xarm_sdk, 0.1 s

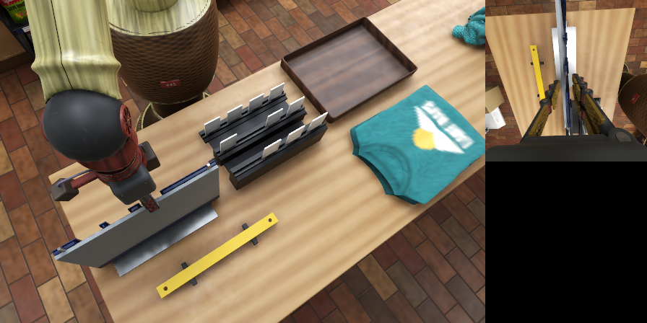R 637 -59 1052, 0 0 -100, -94 -35 0, 28. Camera 830 49 1627, -37 13 -92, 21 98 6
arm.set_servo_cartesian([637.2, -59.4, 1052.0, 179.8, 0.1, -69.5])
arm.set_gripper_position(180)

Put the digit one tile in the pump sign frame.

arm.set_servo_cartesian([632.2, -54.0, 1069.1, 179.8, 0.1, -69.5])
